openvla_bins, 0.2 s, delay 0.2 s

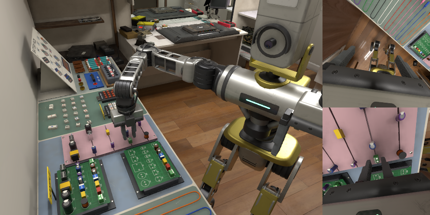R -125 108 900, 0 82 57, 92 -23 33, 26. L 264 100 404, 0 82 57, -75 -38 54, 110. Base. Camera 639, 0 -82 -57

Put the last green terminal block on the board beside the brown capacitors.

128 135 132 128 128 128 61 128 128 128 128 128 128 255 128 128 128
